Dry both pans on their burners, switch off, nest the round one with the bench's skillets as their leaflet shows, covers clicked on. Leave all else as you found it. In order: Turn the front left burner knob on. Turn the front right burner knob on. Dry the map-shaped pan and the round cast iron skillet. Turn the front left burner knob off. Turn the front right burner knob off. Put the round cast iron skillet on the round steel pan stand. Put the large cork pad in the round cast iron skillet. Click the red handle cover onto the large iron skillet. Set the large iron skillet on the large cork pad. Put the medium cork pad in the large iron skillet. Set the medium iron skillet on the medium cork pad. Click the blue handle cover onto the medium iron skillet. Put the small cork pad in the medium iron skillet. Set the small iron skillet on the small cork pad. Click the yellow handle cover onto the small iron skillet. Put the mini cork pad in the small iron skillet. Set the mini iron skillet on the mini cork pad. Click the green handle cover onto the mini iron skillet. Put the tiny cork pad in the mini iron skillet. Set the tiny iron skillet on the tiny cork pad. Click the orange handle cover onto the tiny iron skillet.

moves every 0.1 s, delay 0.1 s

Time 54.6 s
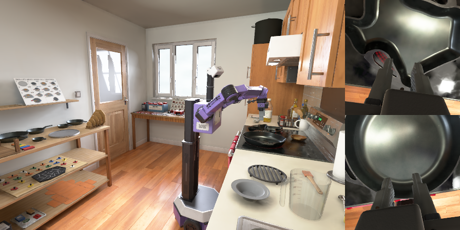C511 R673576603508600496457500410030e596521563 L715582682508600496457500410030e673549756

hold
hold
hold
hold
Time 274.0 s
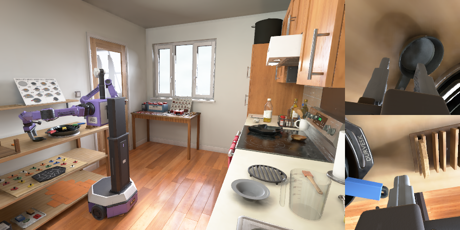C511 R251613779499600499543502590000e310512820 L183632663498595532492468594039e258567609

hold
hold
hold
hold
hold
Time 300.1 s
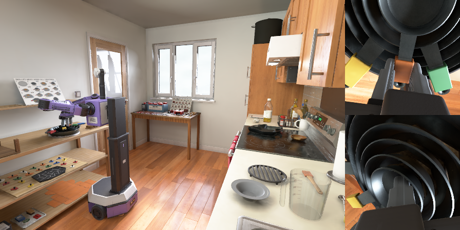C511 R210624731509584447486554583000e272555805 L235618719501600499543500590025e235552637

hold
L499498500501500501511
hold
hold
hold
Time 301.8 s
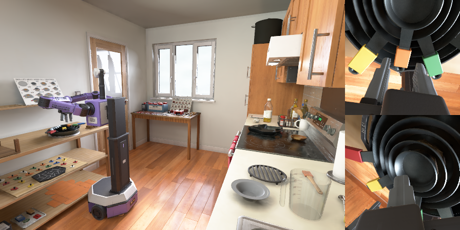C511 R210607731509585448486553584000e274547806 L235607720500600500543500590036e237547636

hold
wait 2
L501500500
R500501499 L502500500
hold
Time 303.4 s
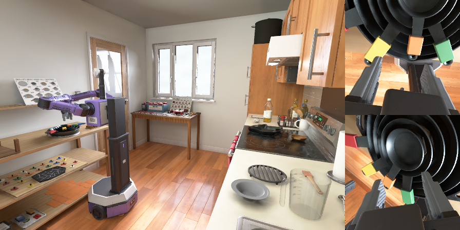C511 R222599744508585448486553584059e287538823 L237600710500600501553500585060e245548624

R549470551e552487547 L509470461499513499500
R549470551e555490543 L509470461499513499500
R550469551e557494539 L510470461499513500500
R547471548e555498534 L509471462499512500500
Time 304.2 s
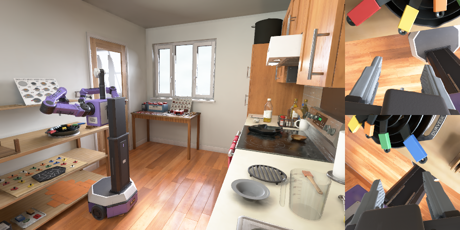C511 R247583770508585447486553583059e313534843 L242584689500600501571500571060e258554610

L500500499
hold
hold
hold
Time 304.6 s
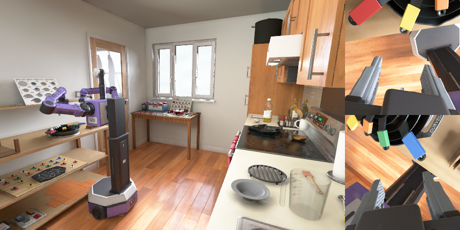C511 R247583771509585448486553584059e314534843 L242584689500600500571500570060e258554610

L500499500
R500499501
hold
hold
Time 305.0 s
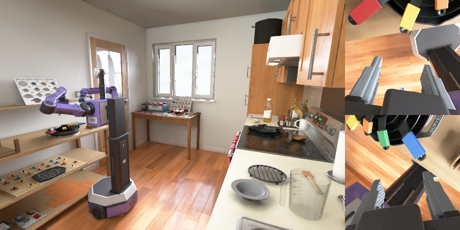C511 R247583771509585448486553584059e314534843 L242584689500600500571500570060e258554610

hold
hold
hold
hold
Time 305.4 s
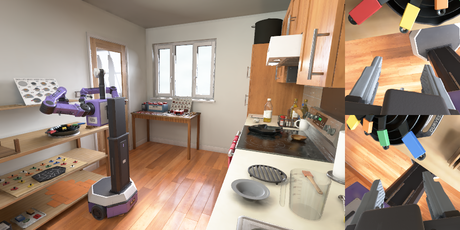C511 R248583771509585448486553584059e314534843 L242584689500600500571500570060e258554610

hold
hold
hold
hold
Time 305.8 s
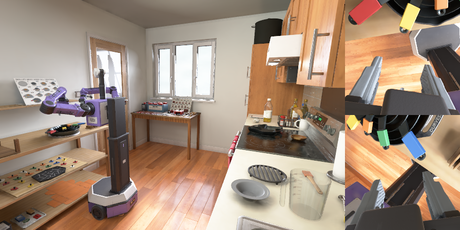C511 R248583771509585448486553584059e314534843 L242584689500600500571500570060e258554610

done
